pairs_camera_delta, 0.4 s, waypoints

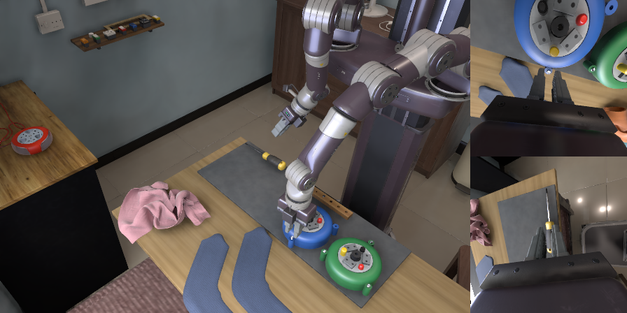R 154 -90 1373, -49 58 65, 67 -23 71, 16. L 168 211 1104, 1 74 67, 76 43 -49, 19. Base. Camera 976, 0 -75 -67

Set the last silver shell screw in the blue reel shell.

R: position x=+0 y=+0 z=+0 grip=-1 | L: position x=+52 y=-60 z=+34 rotation rx=+4.9 ry=-15.0 rz=-25.8 | base forward=+0 left=+0 turn_left=+0.0
